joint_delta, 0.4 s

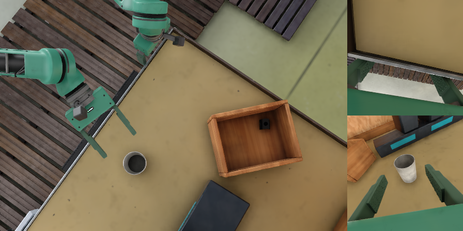R joints -27 -23 7 118 111 64 39, 486 -160 1120, 89 -26 -37, -29 -96 0, 82. L joints -15 -16 25 93 135 127 149, 380 137 973, 0 0 -100, 0 -100 0, 104. Torso joints 503. Camera 631 -144 2065, -7 13 -99, 82 57 1

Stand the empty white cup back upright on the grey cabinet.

R485486507521489524491500 L500500500500500499500500
